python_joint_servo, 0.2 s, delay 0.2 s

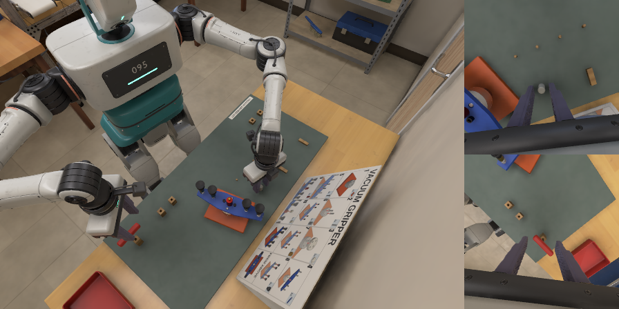R joints 98 55 -83 105 -81 102 1, 439 -269 178, 0 0 -100, 77 -64 0, 60. L joints 89 21 -97 71 -88 82 45, 554 116 38, 0 0 -100, 8 100 0, 32. Torso joints 336. Base. Camera 774 -196 863, -39 33 -86, 67 74 -2
right.servo_j([1.719, 0.968, -1.450, 1.837, -1.420, 1.779, 0.017])
right.gripper.move(0.060)
left.servo_j([1.561, 0.358, -1.701, 1.232, -1.533, 1.440, 0.790])
left.gripper.move(0.032)
torso.move(0.336)
base.move(0.000, 0.000, 0.000)

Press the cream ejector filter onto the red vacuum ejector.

left.servo_j([1.546, 0.356, -1.707, 1.227, -1.541, 1.425, 0.789])
